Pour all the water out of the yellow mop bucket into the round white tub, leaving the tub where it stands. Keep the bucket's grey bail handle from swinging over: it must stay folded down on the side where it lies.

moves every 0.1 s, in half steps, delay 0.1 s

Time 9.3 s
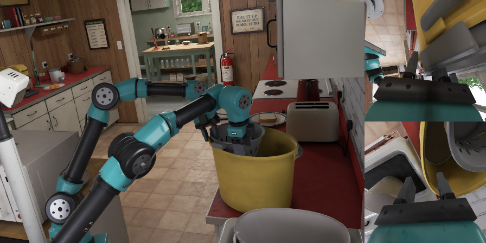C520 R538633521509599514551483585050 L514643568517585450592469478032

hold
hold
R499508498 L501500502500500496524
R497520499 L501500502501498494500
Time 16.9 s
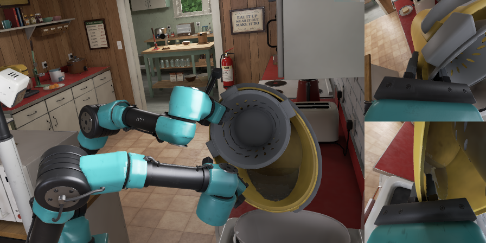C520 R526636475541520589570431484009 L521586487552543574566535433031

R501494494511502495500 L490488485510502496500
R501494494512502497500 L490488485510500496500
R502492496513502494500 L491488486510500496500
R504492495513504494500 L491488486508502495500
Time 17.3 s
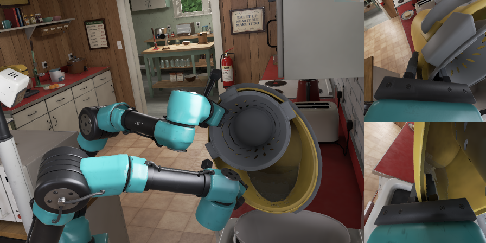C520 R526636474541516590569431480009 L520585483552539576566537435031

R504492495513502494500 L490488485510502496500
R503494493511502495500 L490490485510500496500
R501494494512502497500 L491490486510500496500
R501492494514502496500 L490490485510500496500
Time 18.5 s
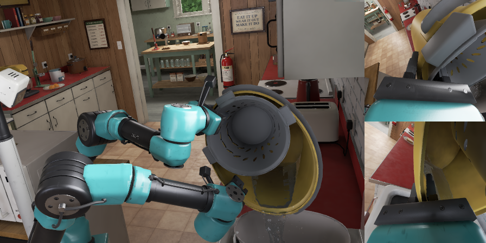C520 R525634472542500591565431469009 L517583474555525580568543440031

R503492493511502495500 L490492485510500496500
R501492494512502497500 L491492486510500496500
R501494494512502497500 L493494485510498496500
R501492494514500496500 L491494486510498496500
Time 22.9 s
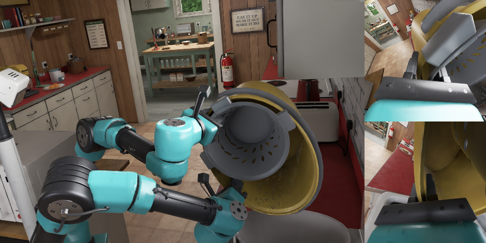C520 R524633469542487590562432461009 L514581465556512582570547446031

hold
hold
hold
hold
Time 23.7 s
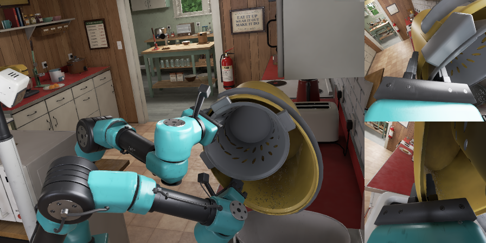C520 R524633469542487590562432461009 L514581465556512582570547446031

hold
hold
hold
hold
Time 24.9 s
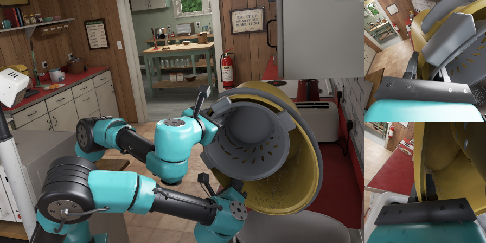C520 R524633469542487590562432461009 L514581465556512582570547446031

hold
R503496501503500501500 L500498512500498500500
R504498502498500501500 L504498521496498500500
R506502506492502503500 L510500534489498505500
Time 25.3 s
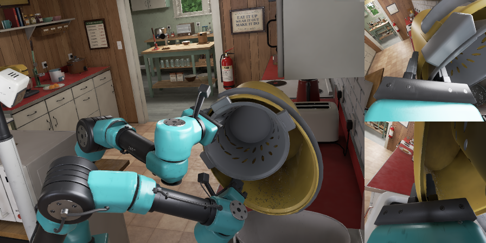C520 R525633470542490590563432463009 L514581467556515582569546445031

R506506510487502506500 L514504548483498506500
R505506516481500507500 L516506563478498507500
R507506515478500509500 L519508568475498509500
R507506515478500509500 L519510568475500509500
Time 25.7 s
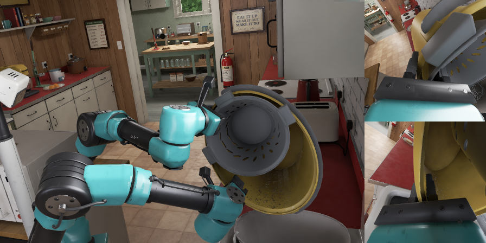C520 R525635472542506591567430474009 L518583477554530579567540438031

R509506514476502508500 L520512570472500508500
R508504516476500508500 L520512570472500508500
R509502518478500509500 L520514570475498509500
R509500522478500509500 L521514574474498507500
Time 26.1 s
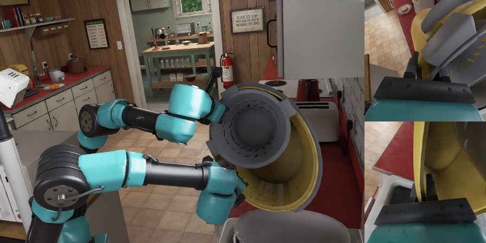C520 R527636476540532586573432491009 L523588494550553568565530430031

R513496528475500509500 L520512577474498507500
R514492534475498509500 L519512583472498508500
R516492537476496508500 L518512585473496505500
R516490544476496508500 L515512588473494505500
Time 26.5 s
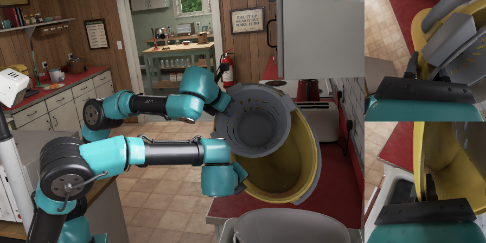C520 R529635483535552578577436508009 L528592512544570556565518426031

R515490547476494508500 L513514591473494505500
R516490549475494506500 L510516591473492505500
R516490551475492506500 L507520590473492505500
R515494547475492506500 L502524586472492504500
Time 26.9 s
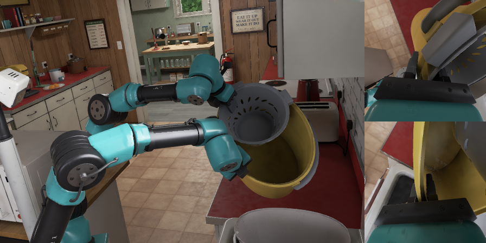C520 R532634494527570566579444526009 L531597531536583542570506429031

R514498545475492506500 L499530581472490504500
R512502542475490506500 L494532573473490503500
R510504539476488503500 L489536569472488501500
R510502534476488503500 L482536558474486500500
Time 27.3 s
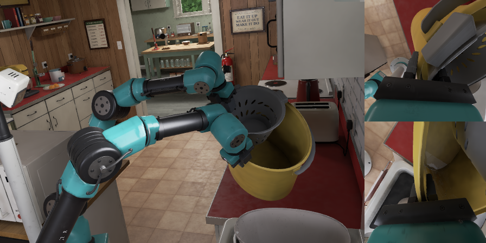C520 R533634502519582554578453542009 L530605545529591529576496435031

R509504532476486503500 L480540555473486498500
R509506530477486500500 L478540547473484498500
R509506530477484500500 L476540544475484497500
R512508530477484500500 L474542542473482495500
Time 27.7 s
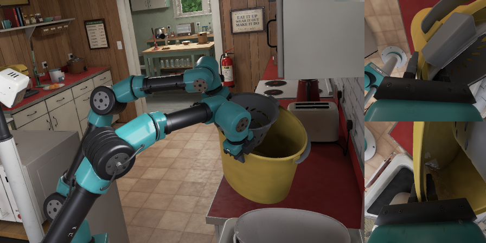C520 R535635510511592538571466562009 L525616557525596513585485449031

R512508530477484498500 L475544539475482494500
R515514535477482498500 L477548538474482493500
R519520538479480497500 L478552537477480493500
R523530540481480496500 L482558535479480492500
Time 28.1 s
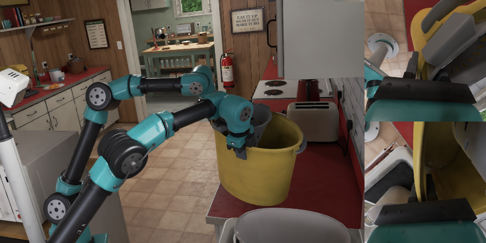C520 R538638518508597522559477577009 L520628566526597500591476466031

R522536538482482495500 L484562531480482491500
R515544528488490496500 L492558524486490492500
R509546514 L499548513494496494500
R505542504499500498500 L500538504
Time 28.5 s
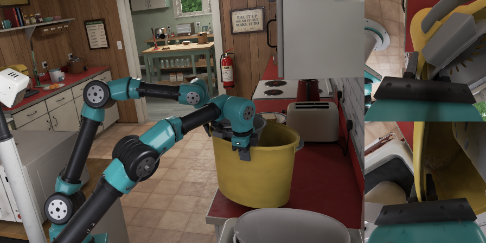C520 R541646524508599515551483584009 L518640570528596494593471477031

R503536501 L499530503
R502526499 L499522503
R502516499499502498540 L502518499497502495539
R499508498498502501540 L500512500
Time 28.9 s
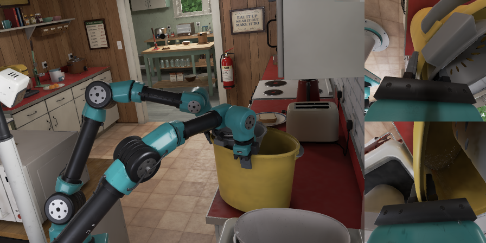C520 R541652524509598515551482584009 L518647571529595494593470477031

R499506498499502503540 L500506500
R500500500501500502532
hold
hold
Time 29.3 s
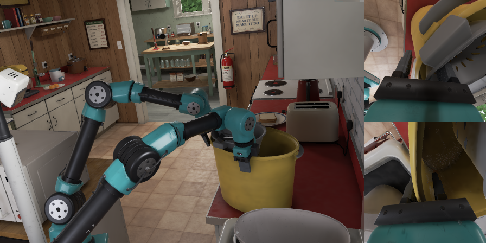C520 R541653524509599515551483584045 L519648571530595492592469477070

hold
hold
hold
hold
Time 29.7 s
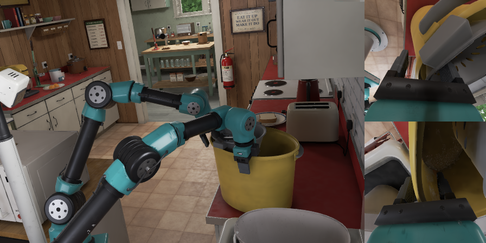C520 R541653524509599515551483584050 L519648571530595492592469477070

R498484497 L494484501
R497464495 L489466502
R496444493 L483448503
R494432490 L480434506
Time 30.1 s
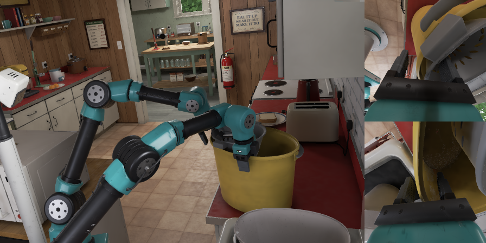C520 R541646523509599515551483584050 L516642571530595492592469477070

R489420486 L471422506
R483420485 L464422503
R466428476 L448430500
R450440470 L433442495
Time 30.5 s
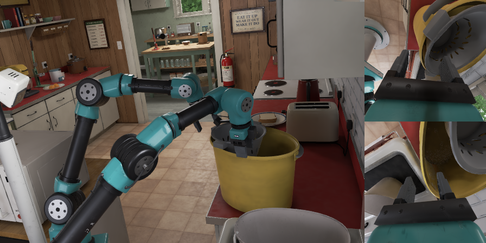C520 R536629519509599515551483584050 L508625572530595492592469477070

R441458466 L426460492
R442476468 L431478489
R450486473 L444488490
R462492481 L460492492
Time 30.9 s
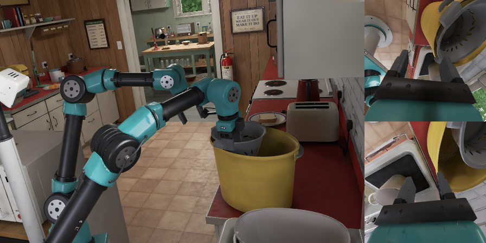C520 R525623512509599515551483584050 L495619570530595493592469477070

R482498490 L481498496
hold
hold
L500500500
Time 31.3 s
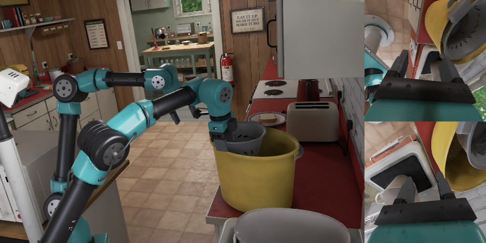C520 R522622511509599515551483584050 L491618569530595492592469477070

hold
hold
hold
hold
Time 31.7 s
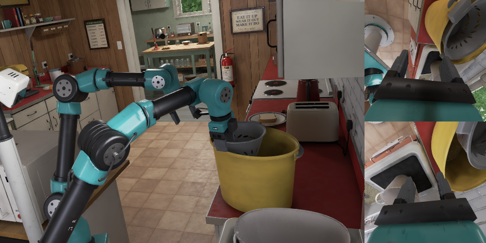C520 R522622511509599515551483584050 L491618569530595492592469477070

hold
hold
hold
hold
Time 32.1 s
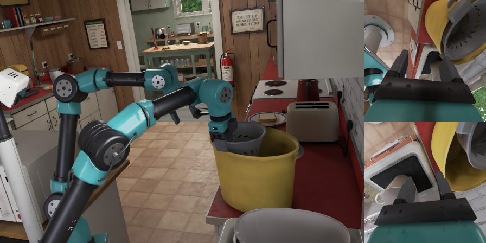C520 R522622511509599515551483584050 L491618569530595492592469477070

hold
hold
hold
hold
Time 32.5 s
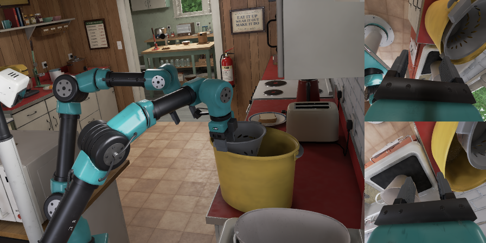C520 R522622511509599515551483584050 L491618569530595492592469477070

hold
hold
hold
hold
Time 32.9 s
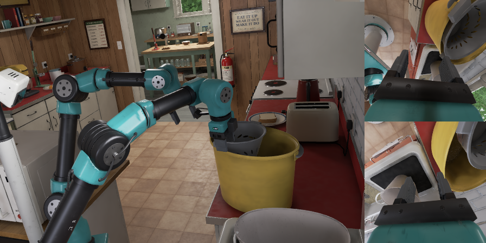C520 R522622511509599515551483584050 L491618569530595492592469477070

done
